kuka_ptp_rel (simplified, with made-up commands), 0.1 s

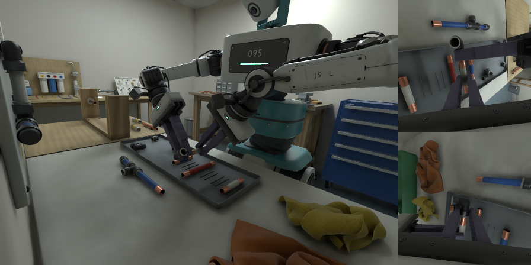R joints 68 48 -79 115 -86 55 -121, 403 -31 82, 1 64 -77, 0 -77 -64, 25. L joints 87 42 -103 126 85 -40 82, 339 -24 86, 0 -64 -77, 0 -77 64, 14. Torso joints 335. Base. Camera 715 339 282, -68 -68 -27, -72 69 5

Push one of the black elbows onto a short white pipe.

R: GRIP(0.3)
L: PTP_REL {A1 -0.08, A2 -0.18, A3 0.30, A4 -1.16, A5 1.29, A6 -0.15, A7 -1.53}
L: GRIP(0.4)
